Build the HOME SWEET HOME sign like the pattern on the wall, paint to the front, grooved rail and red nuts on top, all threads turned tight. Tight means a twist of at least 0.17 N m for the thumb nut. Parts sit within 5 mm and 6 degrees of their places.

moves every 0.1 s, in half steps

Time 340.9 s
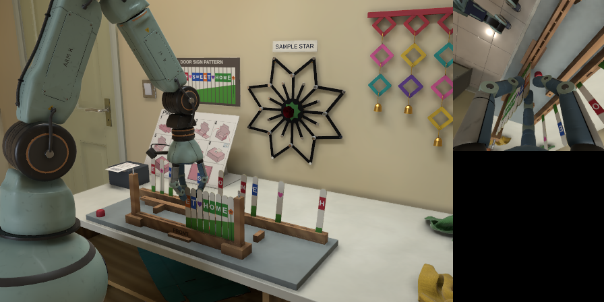C513 R471590511503600498557500582018t500483646i515509646m485509646e428458480

R502460502
R509444504
R522442508500500502500
R551458521
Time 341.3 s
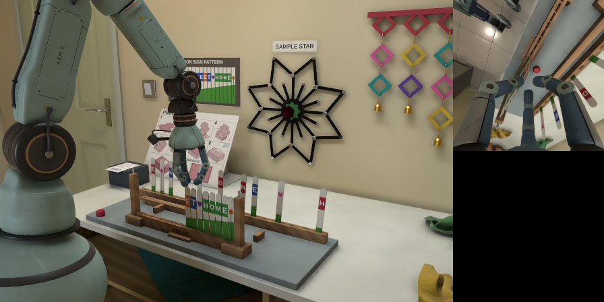C513 R473579512503600498557500582019t500483646i515509646m485509647e423456475

R578478534500502502500
R590494542500500502500
R592500541
R590502542
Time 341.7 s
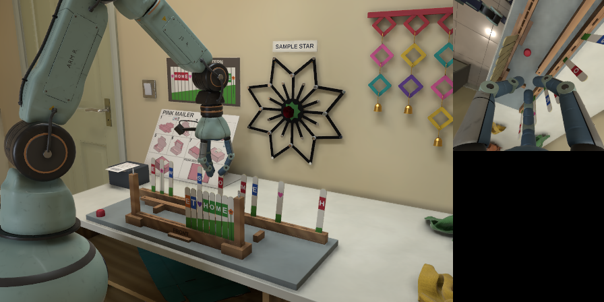C513 R491576520501600498557501582019t500483646i515509646m485509647e434461482

R587502540502500500500
R589502540
R587506540
R576522534500500500500
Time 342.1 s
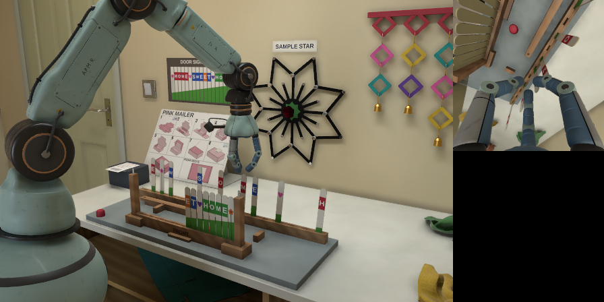C513 R510577529500600499557501582019t500483646i515509646m485509647e447470489

R558540525
R531550514502500500500
R509550504
R498538500502500500500
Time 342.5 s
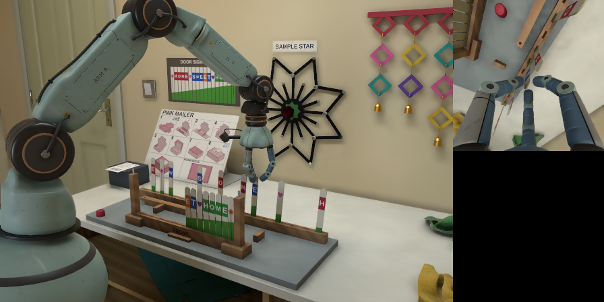C513 R518586533500600499557501582018t500483646i515509646m485509647e456478494

R498526500
R500512500
hold
hold
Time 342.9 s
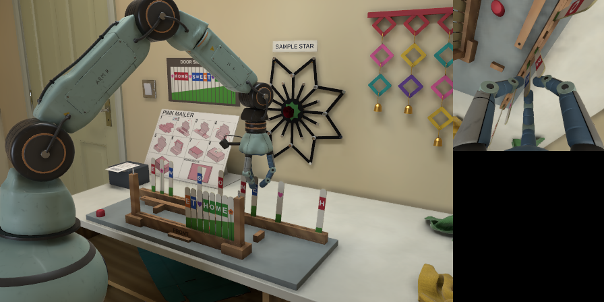C513 R518590533500600499557501582018t500483646i515509646m485509647e457480494

R498500500500500502500t500504501i497498501m505497500
hold
Rt500504500i496498500m505497500
Rt500506500i495497500m505497500
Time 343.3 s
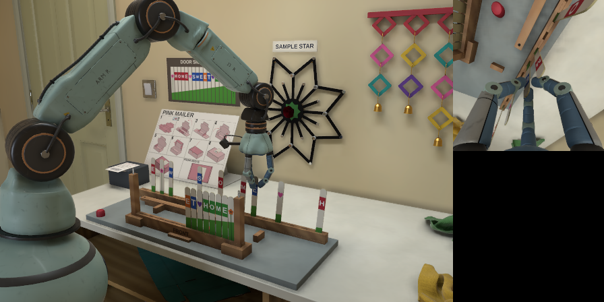C513 R518590533499600500557501582010t500487647i512507647m489506647e457480494

Rt500506500i495497500m505497500
R500498500t500505500i495497500m505497500
R500492500t500502499i498499499m502499499
R502484500t500509494i489493492m511493492
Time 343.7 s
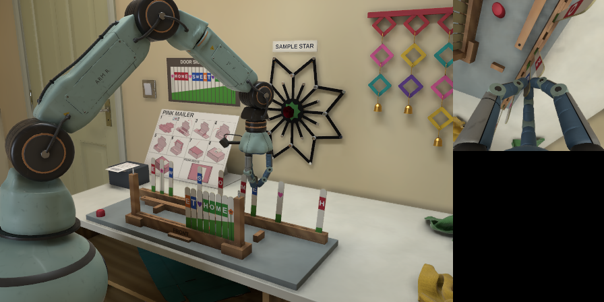C513 R518588533499600500557501582004t500490647i509506648m492505648e457480494

R502470500t500517489i480488484m521488484
R499456496t500522486i475485480m525485479
R480450490i477485482
R454454482500500498500t500520488m523485481
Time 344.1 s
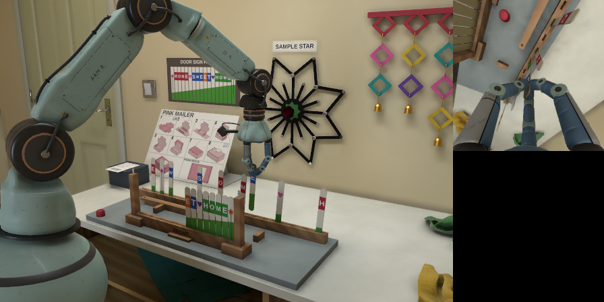C513 R515579531499600500557501582000t500492646i506505645m495504645e453475492

R422470476498500498500i479486483
R402488476498500498500
R392498478498500498500
R390502479498500498500
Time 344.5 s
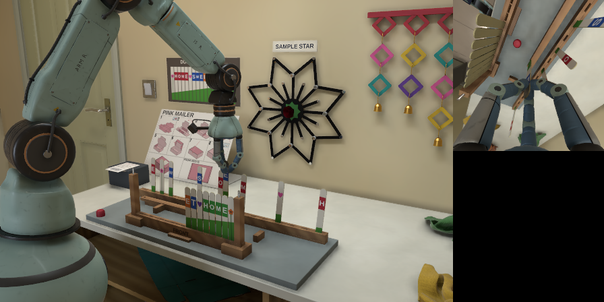C513 R497577527501600499557500582000t500492646i506505645m495504645e439464486

R393504476498500498500
R397504475498500498500
R410506475496500499500i479485483m522484481
R424510474496500499500
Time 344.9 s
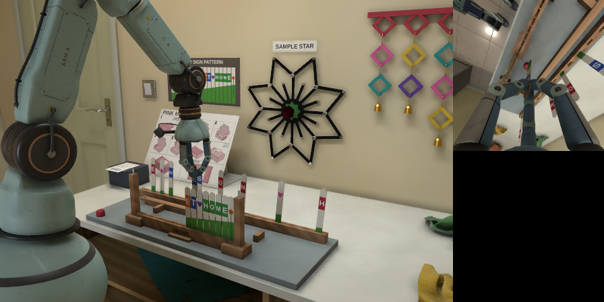C513 R473578520504600496557501582000t500492646i506504645m495504645e426458480

R446512474
R465510476500500500500
R482506483
R492504491
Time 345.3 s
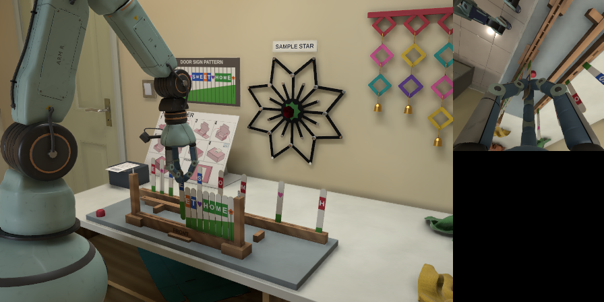C513 R467580516505600496557501582000t500492646i506504645m495504645e421456476

hold
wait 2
Rt500520487i480485483m521483481
hold
R500504498498498498500
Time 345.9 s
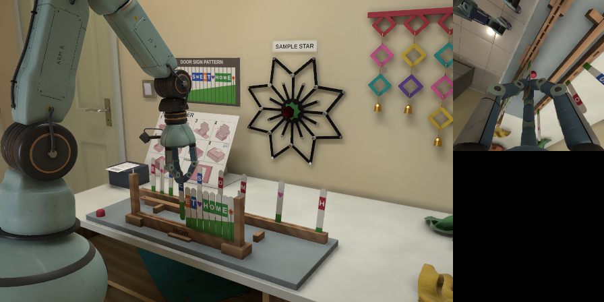C513 R467580516504600496557501582000t500492646i506504645m494504645e421456476

R499508494496494499500
R499508494496494499500
R500510498
R498512500
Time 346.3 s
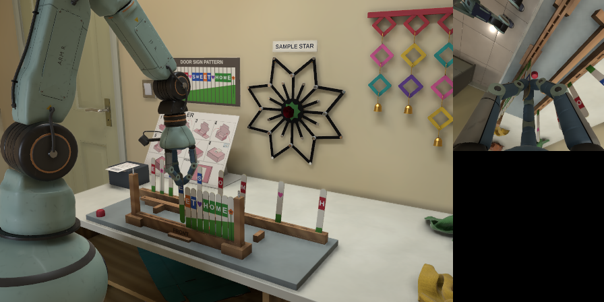C513 R466582515506600493555502584000t500492646i506504645m494504645e422456477

R500512500
R500510500
R500510498
R500512498i481484484m521482482
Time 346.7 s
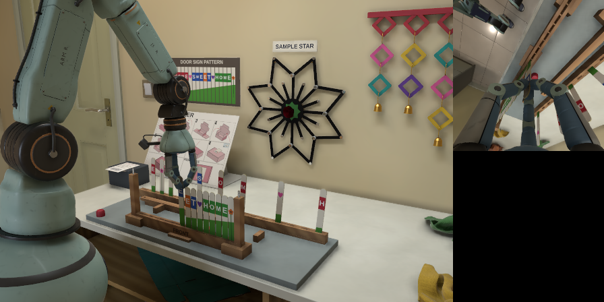C513 R466584515506600493555503584000t500492646i506504645m494504645e423457478

R500512500
R500510500
R498510498502500500500
R499512496504500499500
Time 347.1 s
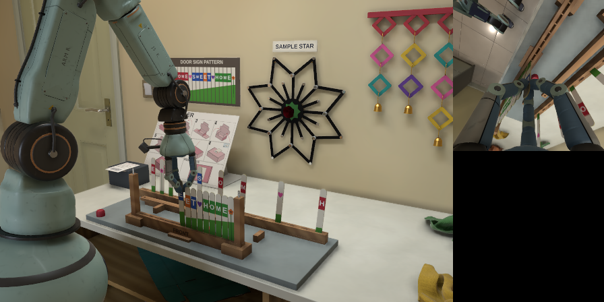C513 R466587515506600494555502584000t500492646i506504645m495503646e424457480

R501512496
R504510497502500502500
R504510497503500504500
R504510497503500504500
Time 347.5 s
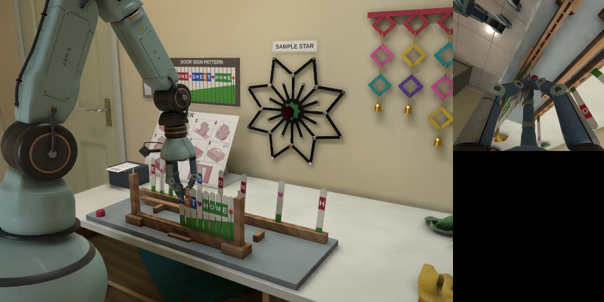C513 R467589514505600496555501584000t500492646i506504645m495503646e426458480

hold
hold
Rt500519488i483487487m519486484
Rt500509495i492493495m509492494
Rt500499500i501500500m499500500
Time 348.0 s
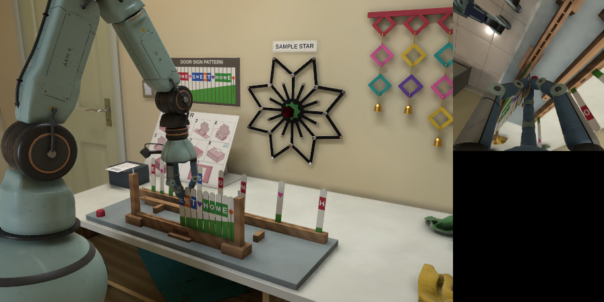C513 R467590514504600497555500584000t500491646i507504646m494504646e427458481

Rt500497500i502501500m498501500
Rt500496500i504502500m496502500
Rt500494500i507503500m492504500
Rt500494500i508504500m491504500
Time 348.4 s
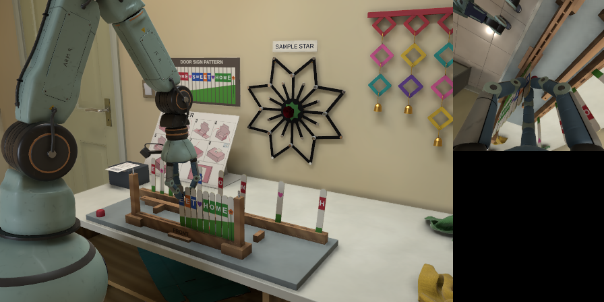C513 R467590514504600497555501584011t500485646i511507646m489507646e427458481

Rt500496500i506503501m494503501
Rt500499500i502501501
R500486502
R500466502
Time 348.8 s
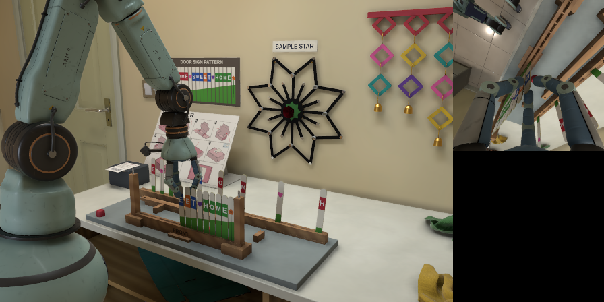C513 R467588514504600497555500584018t500483646i515509646m485509647e426458480

R500450508m501500500
R495440517
R488450543500502502500
R482470575
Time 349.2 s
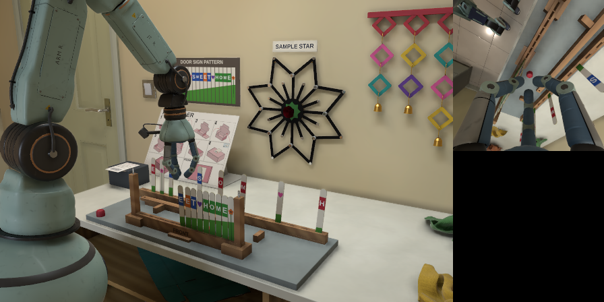C513 R466578519504600497555500583018t500483646i515508646m485509647e420455475

R478490596500500502500
R477498600500500502500
R477500600
R477500600503502504500
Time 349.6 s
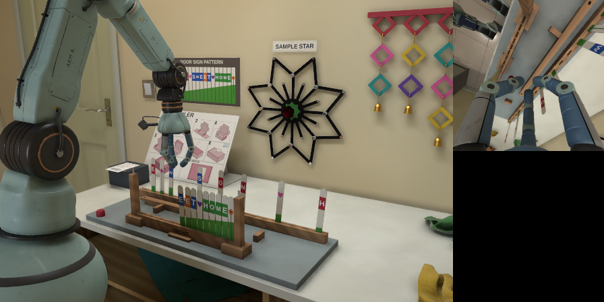C513 R460576542503600496556501583018t500483646i515508646m485509647e423459485

R476502598
R476502598
R476502598502500502500
R477502600
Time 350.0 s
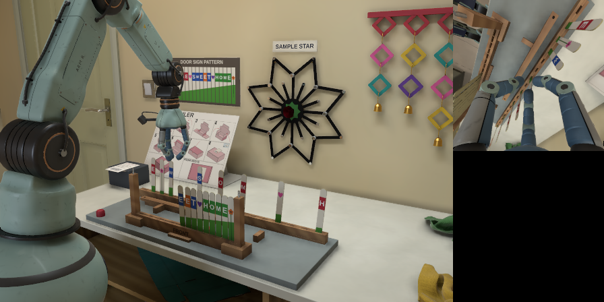C513 R455576564501600497556502583018t500483646i515508646m485509647e425465498

R479514592
R481530581502500502500
R488544551
R496552519502502502500
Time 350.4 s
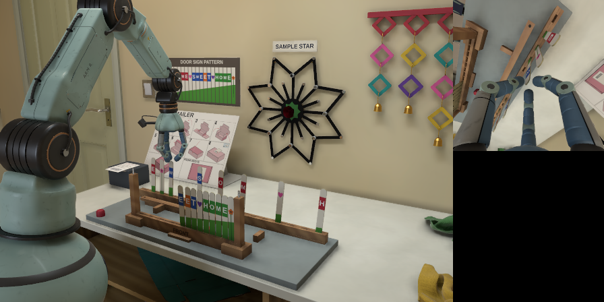C513 R451583578501600497557502582018t500483646i515508646m485509647e427473510

R498548502
R500534498
R500518498502500502500
hold
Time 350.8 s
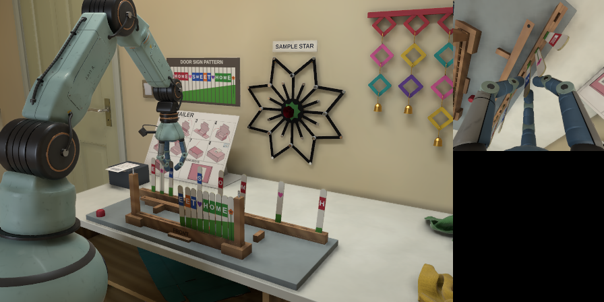C513 R451589578499600499557501582018t500483646i515508646m485509647e428476513

hold
R500500500t500502500i498499500m502498500
Rt500505500i496498500m504497500
Rm505497500
Rt500505500i496497500m505497500
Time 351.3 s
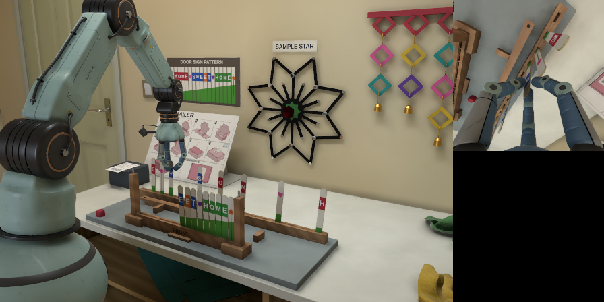C513 R451589578499600499557501582011t500487647i512507647m488507647e428476513

Rt500505500i496497500m505497500
Rt500505500i496497500m505497500
Rt500499500i497499500
Rt500506496i492495495m509495494
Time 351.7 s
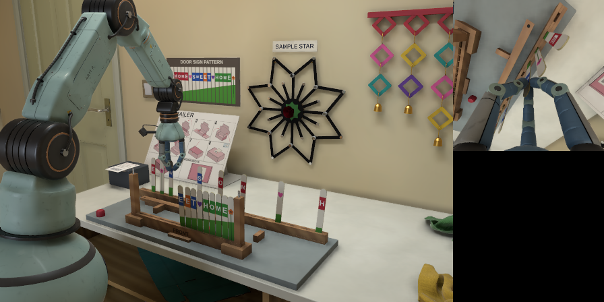C513 R451589578499600499557501582004t500490647i509505648m492505648e428475513

Rt500514491i483490487m518489486
Rt500522486i476486480m524486479
Rm522486481
Rt500520488
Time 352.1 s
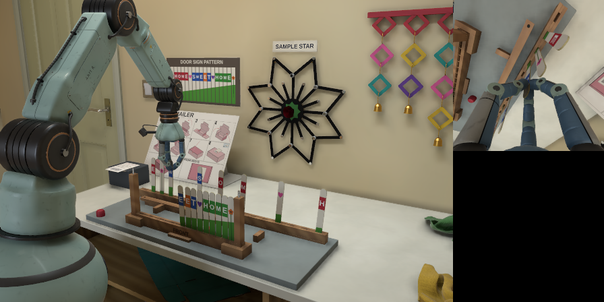C513 R451589578499600499557501582000t500492645i506504645m495504645e428476513

Rm521486482
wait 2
R500496500
R502488500
R502472500
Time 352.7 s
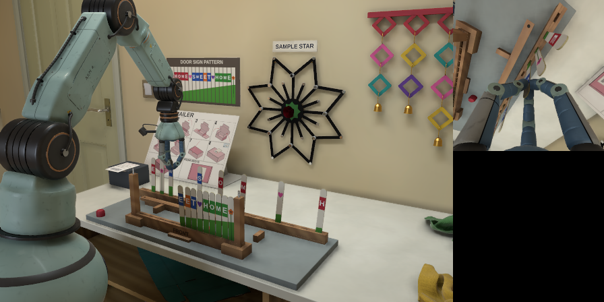C513 R451588578499600499557501582000t500492645i506504645m495504645e428475513

R502460500
R503452483
R507452462
R512464435500500498500m520485482
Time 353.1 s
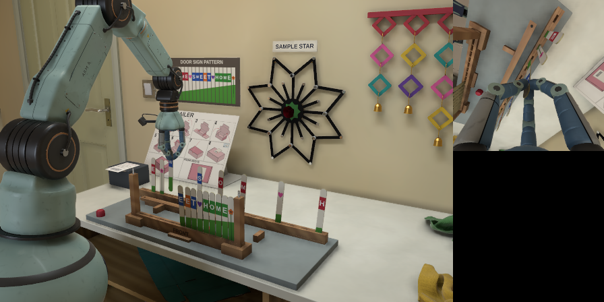C513 R452579574499600499557501582000t500492645i506504645m495504645e426470506

R520482413497500496500
R524494404497500496500
R526500401497500496500
R526502401495500497500
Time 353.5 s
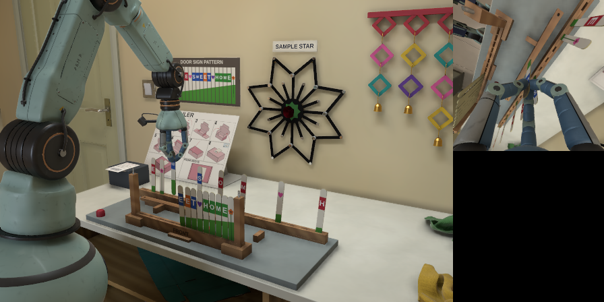C513 R457577554502600498557500582000t500492645i506504645m495503645e425462493

R526504401495500497500
R524504404
R522504404497502496500
R518506413495502497500
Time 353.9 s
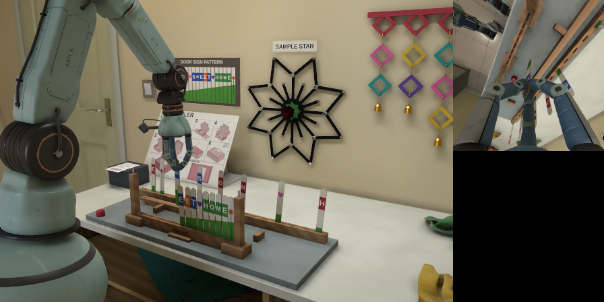C513 R462578533504600497557500582000t500492645i506504645m495503645e422458482

R510510427495500497500t501520488m520484483
R502510445
R494510458497500496500
R493506475
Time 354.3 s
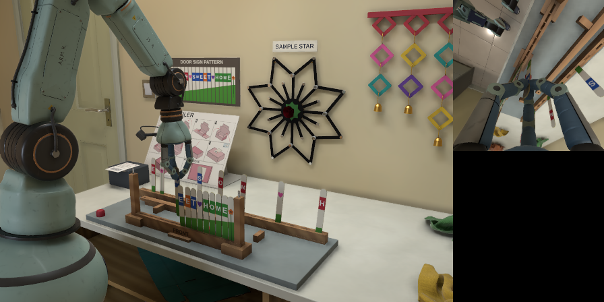C513 R463580520506600495558501582000t500492645i506504645m495503645e420456477

R494504489
R497502496
hold
hold
hold
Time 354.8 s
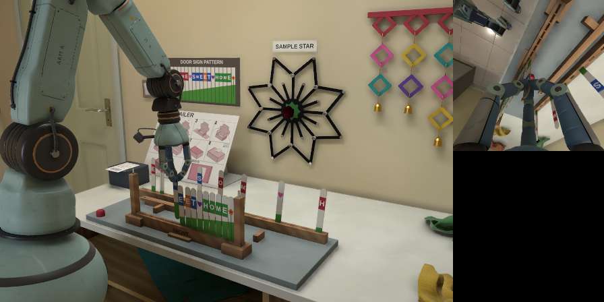C513 R462580519506600494558501582000t500492645i506504645m495503645e420455476

R500502498498498500500t501520487m519483483
R499506496498494500500
R497510496498492500500
R498510498t501519487
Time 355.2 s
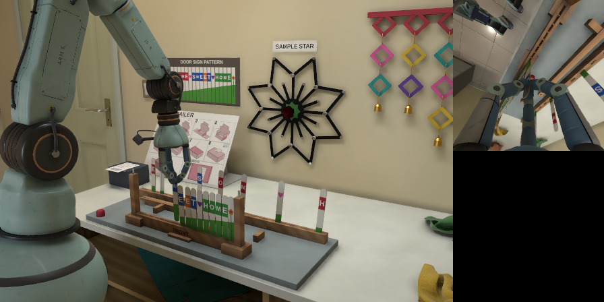C513 R462582518506600493554502584000t500492645i506504645m495503645e420456477

R500510500t501519488
R500512500
R500512500
R500510500
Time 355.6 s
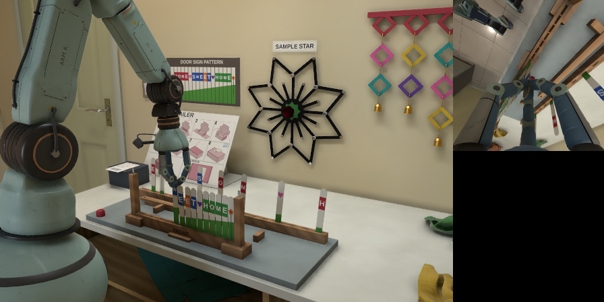C513 R462584518506600493554502584000t500492645i506504645m495503645e421456479

R500510500500500498500
R500510498
R500512498
R499512496502500500500
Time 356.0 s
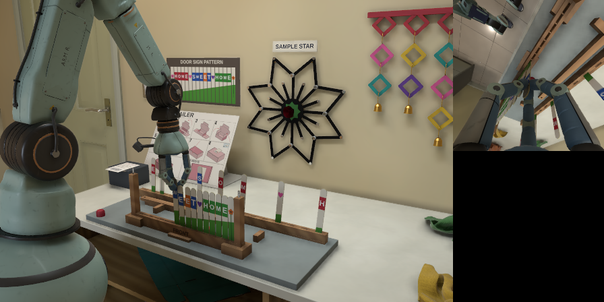C513 R462587518507600493554502584000t500492645i506504645m495503645e423457480

R499512496t501519488m518483484
R499510496502500502500t501519488
R502510498502500502500t501519488
R504510499503500504500t501519488
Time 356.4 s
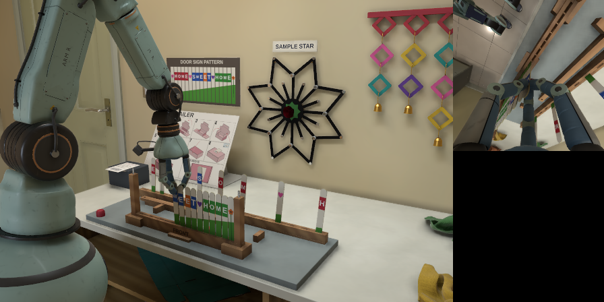C513 R462589517506600495554501584000t500492645i506504645m495503645e424457481

R504510497503500504500t501519488
Rt501520488m518482484
Rt501520488
R500500500t501520488
Rt501520487
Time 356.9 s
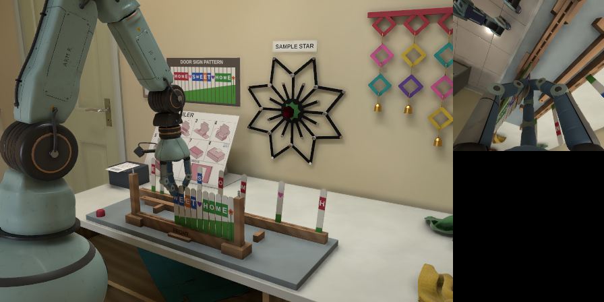C513 R463590517505600496554500584000t500491646i506504645m495503646e425458481

Rt501515492i484490489m514489490
Rt500504498i495497497m504496497
Rt500499500i501501500m499501500
R500500502t500497500i503502500m497501500
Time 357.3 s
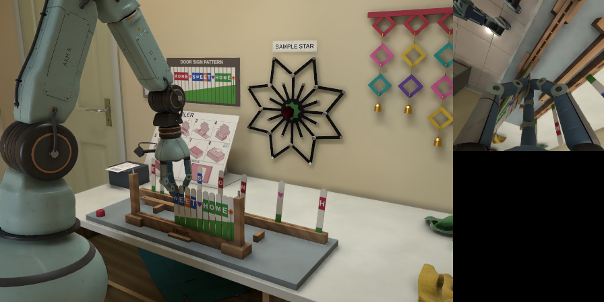C513 R463590517505600496554500584001t500490646i507505645m494504646e425458481

Rt500495500i504502500m494503500
Rt500493500i505502500m492504500
Ri505502501m492504500
Rt500497500i504502501m496502500
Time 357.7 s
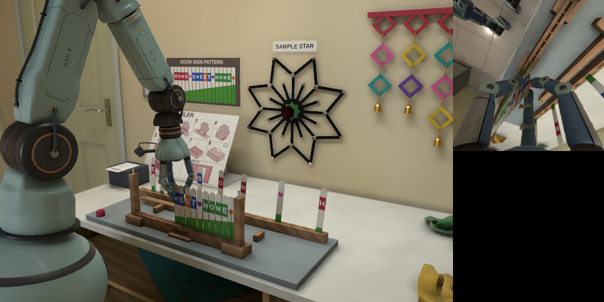C513 R463590517505600496554501584016t500483646i512507646m486508646e425458481

R500496500i503501501m498501501
R500480500i502501501
R503460504
R505444513
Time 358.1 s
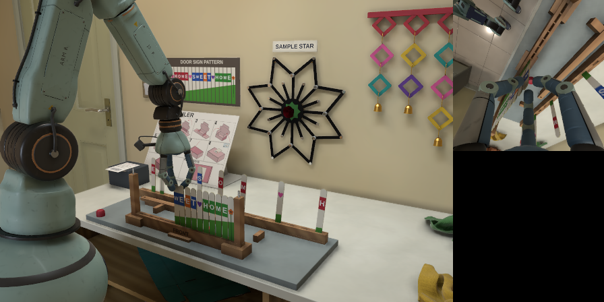C513 R463584518505600496554500584018t500483646i514508647m485509647e422456479

R507442527500502502500
R519460557
R529480588501502504500
R532494602
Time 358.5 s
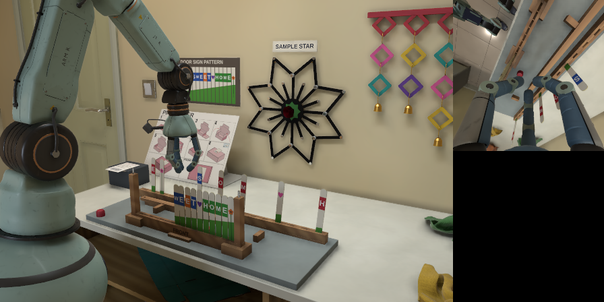C513 R467576532503600496555501583018t500483646i514508647m485509647e423457481

R532500602502500502500
R531502598502502502500
R531506598502502502500
R530518590502502502500
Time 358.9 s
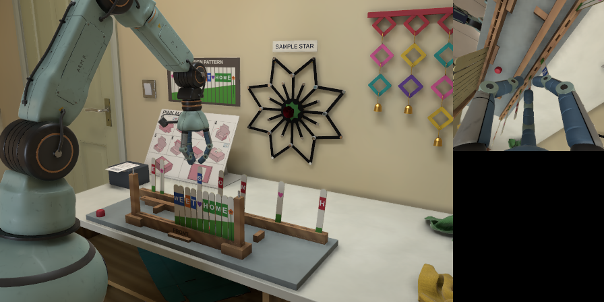C513 R474577553502600497556502583018t500483646i514508647m485509647e431465494

R523534575504500501500
R512548542504500501500
R505554513502502502500
R502544500502502502500
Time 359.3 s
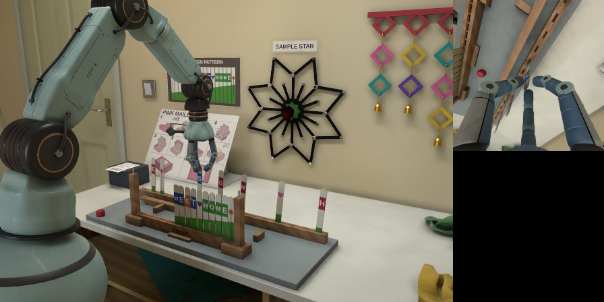C513 R476587561500600498557502582018t500483646i514508647m485509647e437473504

R500530498
R500514498
hold
hold
Ri499499500m501499500
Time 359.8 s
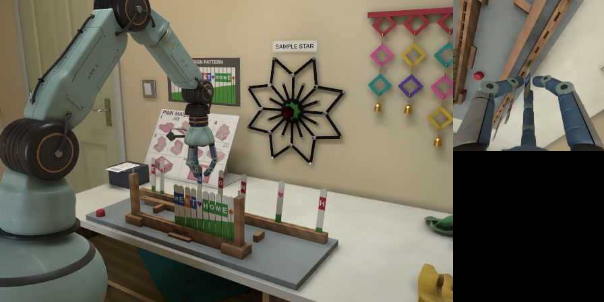C513 R476590561500600499557501582018t500483646i514508647m485509647e438474505

Rt500504501i496497500m504497500
Rm505497500
R498500500t500504500i495497500m505497500
Rt500506500i495498500m505497500
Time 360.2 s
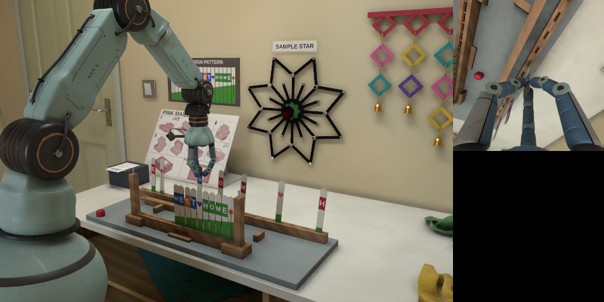C513 R476590561500600499557501582008t500487647i510505647m490506647e438474505

Ri495498500m505497500
Rt500505500i495497500m505497500
Rt500502499i498498499m502499499
Rt500510495i488492492m512493492
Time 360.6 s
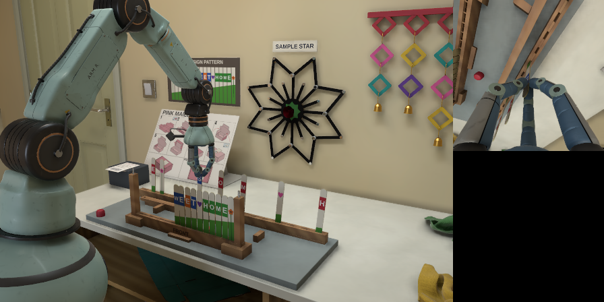C513 R476589561500600499557501582003t500489647i507505648m492505648e438474505

Rt500517489i479487483m521488483
Rt500522486i475485479m526485479
Rm524486480
Rm524485481
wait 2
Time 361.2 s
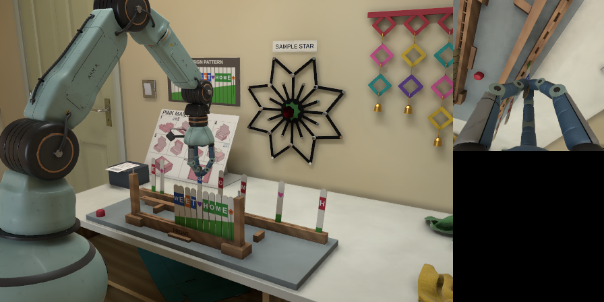C513 R476590561500600499557501582000t500492646i505504646m494504646e438474505

R502496500
R502488500
R502474500
R502460500
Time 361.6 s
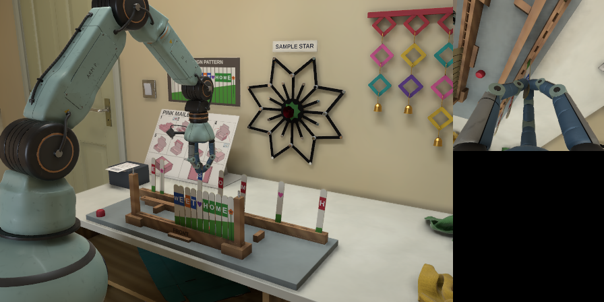C513 R476586561500600499557501582000t500492646i505504646m494504646e437473504

R495452485
R484452460
R471464434498500498500
R461482414497500496500
